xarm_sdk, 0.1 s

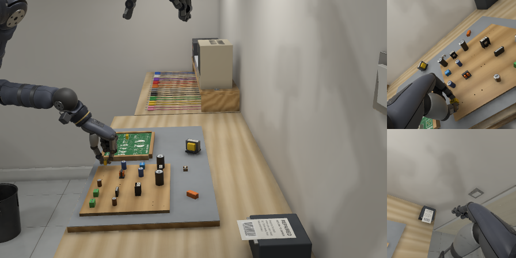R 591 12 528, 0 0 -100, 100 0 0, 96, tips 15 -12 123, 21 106 124, 4 106 125, -13 107 122, -28 104 102. L 282 321 59, 0 0 -100, -95 -32 0, 0, tips 15 -38 124, 16 -58 126, 7 -44 71, -10 -40 63, -21 -39 56. Camera 878 -752 585, -26 91 -34, 96 27 -2
right.set_servo_cartesian([591.4, 12.0, 527.9, -179.9, 0.0, 90.0])
right.set_gripper_position(850)
right.move_thumb(15.0, -12.0, 123.1)
right.move_index(21.1, 105.6, 124.2)
right.move_middle(4.0, 106.3, 125.3)
right.move_ring(-12.5, 106.7, 121.6)
right.move_little(-28.1, 104.4, 102.2)
left.set_servo_cartesian([282.1, 321.0, 59.1, 179.9, 0.1, -71.0])
left.set_gripper_position(0)
left.move_thumb(15.1, -37.7, 124.3)
left.move_index(15.9, -57.6, 125.5)
left.move_middle(6.7, -43.7, 71.1)
left.move_ring(-9.9, -39.9, 62.9)
left.move_little(-21.0, -38.9, 56.3)

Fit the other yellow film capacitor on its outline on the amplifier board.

right.set_servo_cartesian([591.3, 12.2, 528.1, -180.0, 0.0, 90.0])
left.set_servo_cartesian([273.3, 347.5, 77.0, 179.8, 0.1, -71.1])
left.move_thumb(15.7, -43.1, 122.8)
left.move_index(16.6, -52.4, 124.1)
left.move_middle(6.7, -43.7, 68.8)
left.move_ring(-10.0, -39.9, 60.6)
left.move_little(-21.0, -39.9, 54.3)
